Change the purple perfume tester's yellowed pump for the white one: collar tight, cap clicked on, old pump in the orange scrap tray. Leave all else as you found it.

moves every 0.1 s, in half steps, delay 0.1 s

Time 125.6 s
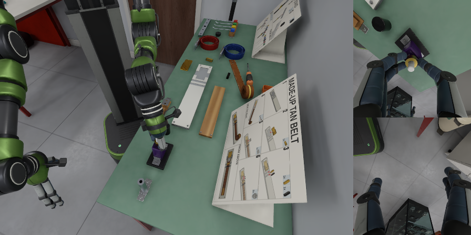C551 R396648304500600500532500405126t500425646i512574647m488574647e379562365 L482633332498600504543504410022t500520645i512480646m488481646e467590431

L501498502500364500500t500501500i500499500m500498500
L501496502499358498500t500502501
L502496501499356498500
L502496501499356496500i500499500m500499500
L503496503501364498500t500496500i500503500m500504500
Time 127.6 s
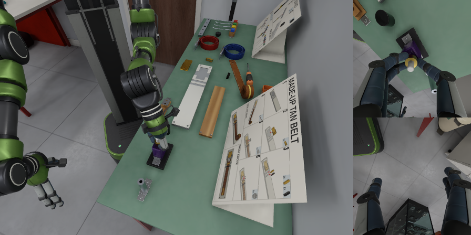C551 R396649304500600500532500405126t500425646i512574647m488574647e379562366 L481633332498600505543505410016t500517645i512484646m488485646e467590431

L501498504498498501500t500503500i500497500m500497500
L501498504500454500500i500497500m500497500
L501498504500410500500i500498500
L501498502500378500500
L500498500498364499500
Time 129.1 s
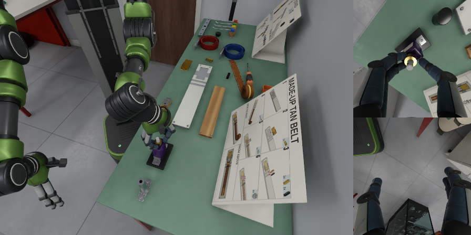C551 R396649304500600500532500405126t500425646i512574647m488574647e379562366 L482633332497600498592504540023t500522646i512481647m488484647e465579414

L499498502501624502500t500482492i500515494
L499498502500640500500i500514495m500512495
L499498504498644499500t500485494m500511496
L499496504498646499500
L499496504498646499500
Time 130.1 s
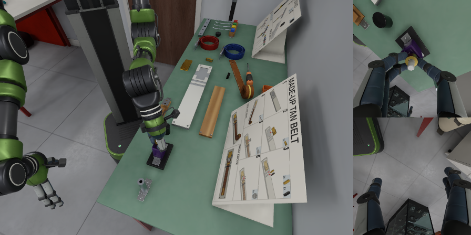C551 R396649304500600500531500405126t500425646i512574647m488574647e379562366 L480633331498600505541505409015t500518644i512482646m488489645e467590431

L505498503t500501499
hold
hold
hold
L501498502500498500500t500499500m500500499
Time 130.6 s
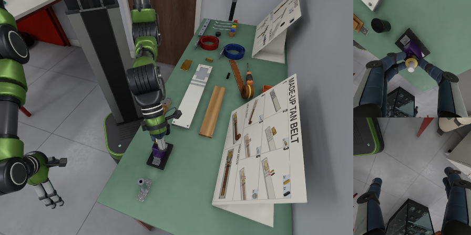C551 R396649304500600500532500405126t500425646i512574647m488574647e379562365 L481633332498600504536504407022t500520644i512479646m488483646e467590432

L501498502500486500500
L501500504500448500500
L501500504500406500500
L501498504499374498500
L501496502499358498500t500499500
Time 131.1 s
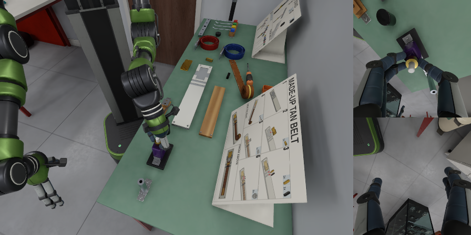C551 R396648304500600500532500405126t500425646i512574647m488574647e379562365 L482633332496600504563505422022t500520644i512479646m488483645e466589430

L502496501499352498500
L502496499499352498500m500501500
L502496501499352498500
L501496504501358496500t500503501i500504500m500501501
L501496504501394496500m500502501
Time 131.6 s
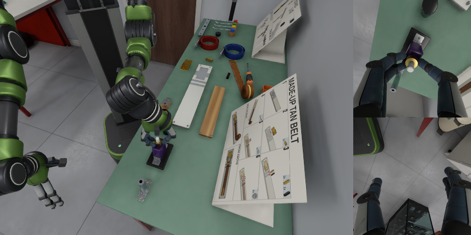C551 R396649304500600500532500405126t500425646i512574647m488574647e379562365 L481633332494600499599506513022t500520644i512479646m488483645e464583419

L501496504501436498500i500504500
L503498503502470499500t500502501i500505500m500503501
Lm500499500
Lt500498499i500502499m500502499
Lt500490497i500507497m500508497
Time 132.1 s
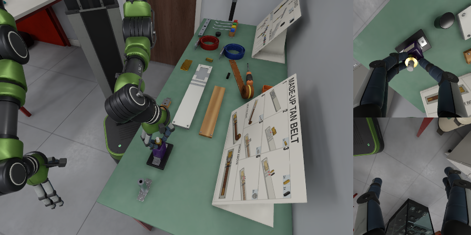C551 R396649304500600500532500405126t500425646i512574647m488574647e379562365 L481633332497600498587504549023t500523645i512483647m488483647e465577412

Lt500483494i500513495m500513495
Lt500484494i500514495m500514495
Lt500486494i500515494m500515494
L501498504498516501500t500486495
L501498502498540501500m500514495
L502498501500564500500
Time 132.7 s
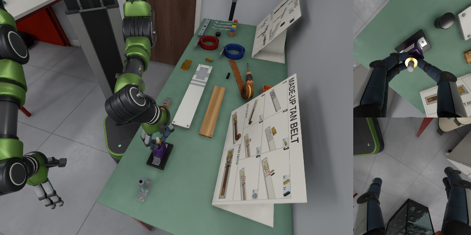C551 R396649304500600500532500405126t500425646i512574647m488574647e379562365 L481633332496600498588504548015t500517643i512485646m488486646e465577412

L502496501500580500500
L502498501499586498500
L501498504499588498500
L502498506499578498500i500517494m500510496
L500498508500560500500
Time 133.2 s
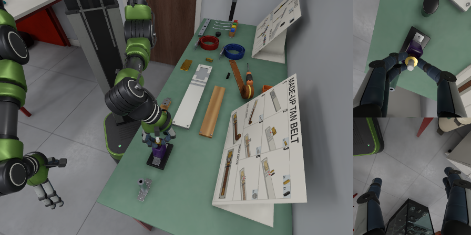C551 R396649304500600500532500405126t500425646i512574647m488574647e379562365 L482633331496600500600504500013t500517643i512483646m488489645e464582419

L502498506500486500500t500486495i500520493
hold
Lt500486494i500521492m500506498
hold
hold
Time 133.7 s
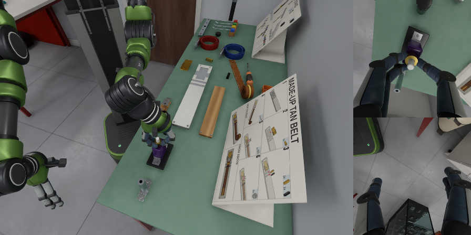C551 R396649304500600500532500405126t500425646i512574647m488574647e379562366 L481633331496600500600504493012t500516644i512483647m488491645e464583419

L502498506500542500500
L502498506500580500500t500489496i500516494m500506497
L502496506500578500500t500496499i500506498m500502499
L502496508500550500500t500501500i500499500m500498500
L504494507t500502500i500499500m500496501
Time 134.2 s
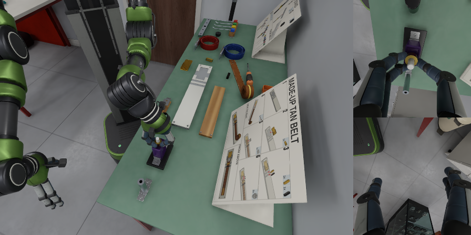C551 R396649304500600500532500405126t500425646i512574647m488574647e379562366 L481633331496600501594505466012t500516644i512481647m488493645e464585423

L505492509t500504500i500498500m500494501
L504482507t500504500i500497499m500495500
L502470506t500514501i500489499m500480500
L502446506t500517501i500486499m500474499
L502426508t500513501m500476499
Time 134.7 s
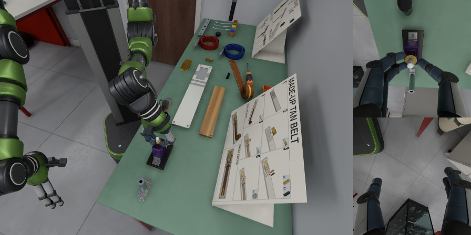C551 R396648304500600500532500405126t500425646i512574647m488574647e379562365 L482630332496600502590505457033t500526644i512474647m488478646e465586424

L503430518m500490500
L506452534m500499501
L511496557m500503501
L514534577500498500500
L518564591
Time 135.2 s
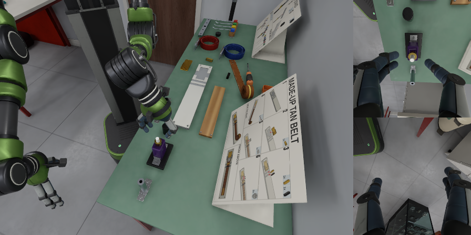C551 R396649304500600500532500405126t500425646i512574647m488574647e379562365 L483620336496600502590505457054t500535645i512465646m488463647e465587426

L519576594m500501500
L519580592
L516574585
L514560569
L510542549
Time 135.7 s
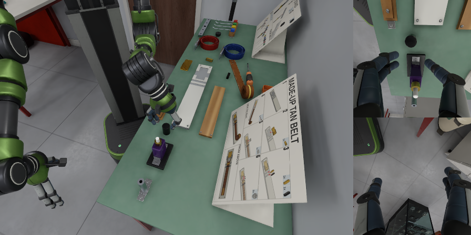C551 R396648304500600500532500405126t500425646i512574647m488574647e379562365 L486635353496600501591505458054t500535645i512465646m488465647e465595445

L507524529
hold
hold
hold
hold
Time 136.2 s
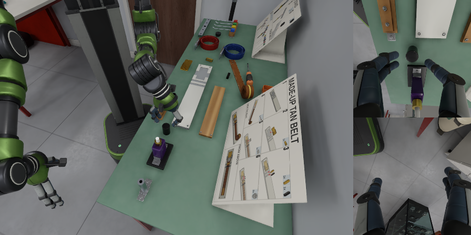C551 R396648304500600500532500405126t500425646i512574647m488574647e379562365 L487640359496600502591505458053t500535645i512465646m488465647e465597451

L499504502t500496500i500504500m500504500
L499510502499500498500i500505500m500505500
L498524501t500495500m500505500
L498536501t500499500i500501500m500502500
L498544501t500492499i500506499m500507499
L498546501500502500500t500497500i500503500m500503500
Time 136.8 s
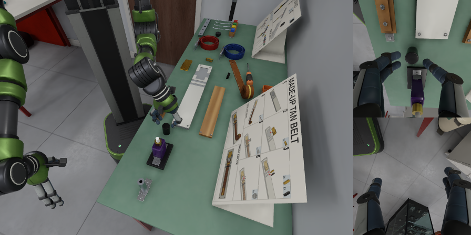C551 R396648304500600500532500405126t500425646i512574647m488574647e379562365 L487643359497600502591504458045t500531645i512469647m488469647e465597452

L498538501t500491499i500507499m500507499
L501528502t500498501i500503501m500503501
L501516502t500490501i500510501m500511501
L501508502t500499500i500501500m500501500
Lt500491497i500508498m500508498
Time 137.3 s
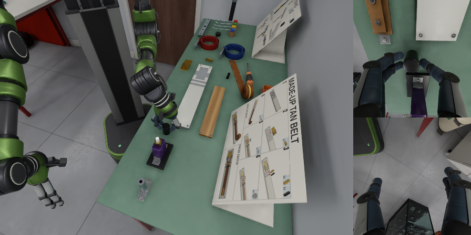C551 R396648304500600500532500405126t500425646i512574647m488574647e379562365 L487651359497600502590504457030t500524645i512476647m488476647e465597452

Lt500485494i500511496m500512495
Lt500482493i500513496m500515495
Lt500486495i500511497m500513496
Lt500488496i500510497
hold
L500490500
L499476498
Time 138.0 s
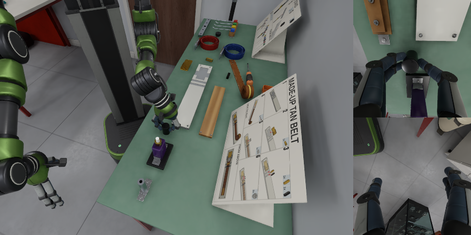C551 R396648304500600500532500405126t500425646i512574647m488574647e379562365 L487651359497600502590504457023t500520644i512480646m488478646e465597452

L496450487500498500500
L493422469
L488400451500496500500
L485386436
L482380426
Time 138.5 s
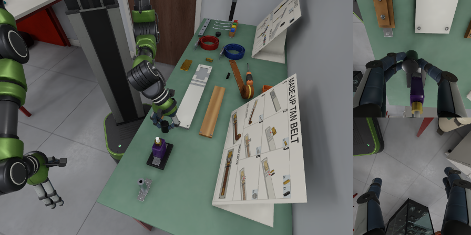C551 R396648304500600500532500405126t500425646i512574647m488574647e379562365 L486641355497600501591504458023t500520644i512480646m488478646e465596447

L483376422500498500500
L483382422500496500500
L484390425
L485422436500496500500
L488470451
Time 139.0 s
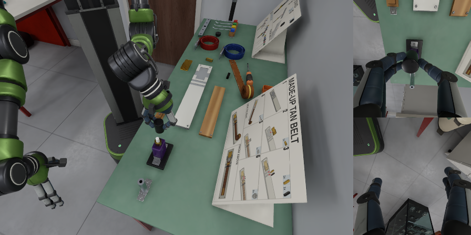C551 R396649304500600500532500405126t500425646i512574647m488574647e379562365 L483618339497600501592504460023t500520644i512480646m488479646e465588428

L493512469500496500500
L497536484
L501536496
L501524502
hold
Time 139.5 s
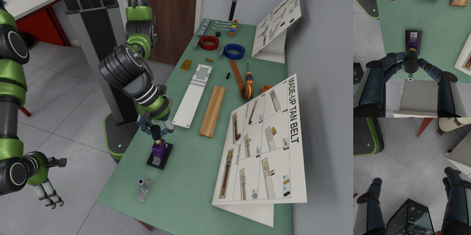C551 R396649304500600500532500405126t500425646i512574647m488574647e379562365 L482618332497600502592504462023t500520644i512480646m488479646e464585422

hold
hold
hold
L501508502t500486495i500512496m500514496
L501518502
L501530502
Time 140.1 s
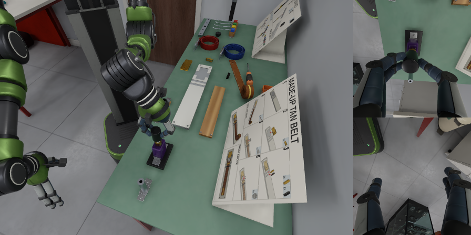C551 R396649304500600500532500405126t500425646i512574647m488574647e379562365 L482619332497600502592504462023t500520644i512480646m488479646e464585422

L500538500m500514495
L500542500
L501540502
L501536502
L501530504
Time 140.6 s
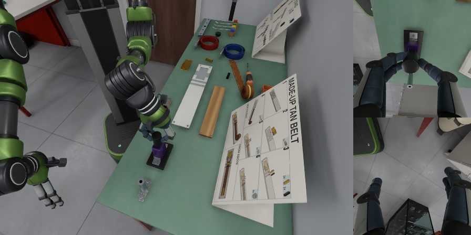C551 R396648304500600500532500405126t500425646i512574647m488574647e379562365 L482627332497600502592504462023t500520644i512480646m488479646e464585423

L501524504
L501520504t500484494i500513495m500515495
L501520502t500482493i500515495m500516495
L500518500t500480492i500517494m500518494
L501510502t500478490m500519493
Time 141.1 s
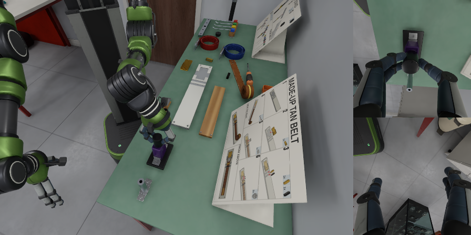C551 R396648305500600500532500405126t500425646i512574647m488574647e379561365 L482629332497600501592503462022t500519644i512480645m488479646e465585424

L499504502
L499498502
L499492502
L499492502
hold
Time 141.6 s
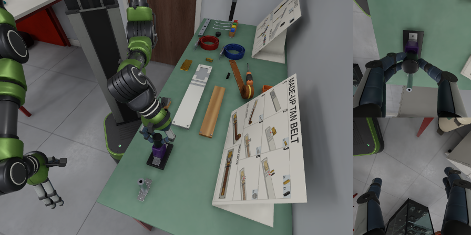C551 R396648304500600500532500405126t500425646i512574647m488574647e379562365 L482629332496600502592504462022t500519644i512480645m488479646e465586424

hold
Lt500483494i500513496m500515496
L498496501t500494498i500505499m500505499
Lt500501500i500499500m500499500
Lt500502500i500498500m500498500
L499490502t500503500i500497500m500497500
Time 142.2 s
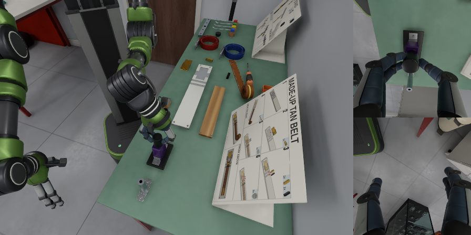C551 R396648304500600500532500405126t500425646i512574647m488574647e379562365 L482629332497600501592504462027t500521644i512478646m488477646e464586424

L499478502t500503500i500496500m500496500
L499456504t500514500i500487500m500488500
L501438510t500518501i500484500m500485500
L498424521t500515501
L498418536
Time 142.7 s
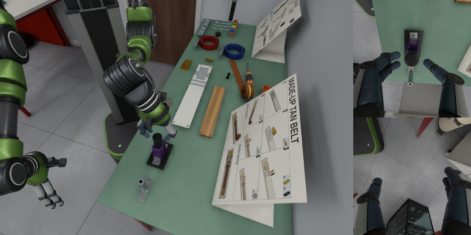C551 R396648304500600500532500405126t500425646i512574647m488574647e379562365 L482620333497600501592503462057t500538645i512463646m488464647e464585423

L495420547
L493426556m500498500
L494442550t500501500i500499501
L495456539
L497474524
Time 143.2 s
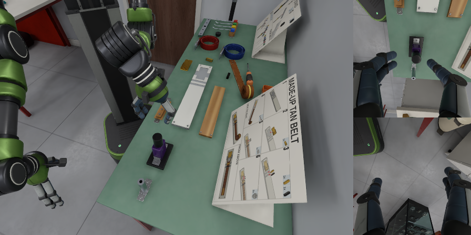C551 R396648304500600500532500405126t500425646i512574647m488574647e379562365 L480607342497600501592503462064t500541645i512460647m488460646e464587426

hold
hold
hold
hold
hold
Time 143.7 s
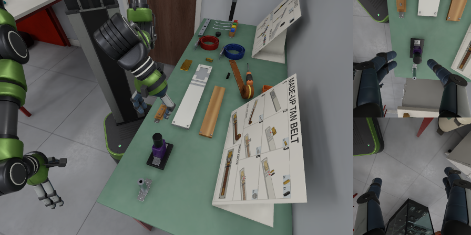C551 R396648304500600500532500405126t500425646i512574647m488574647e379562365 L480605343497600501592504462064t500541645i512460647m488460646e464587427

hold
hold
hold
hold
hold
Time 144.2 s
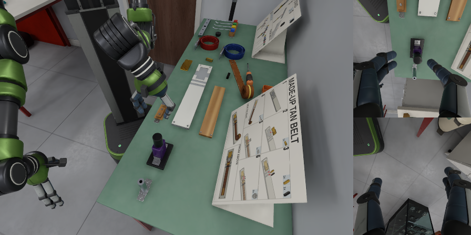C551 R396648304500600500532500405126t500425646i512574647m488574647e379562365 L480605343497600502592504462064t500541645i512460647m488460646e464587427

done
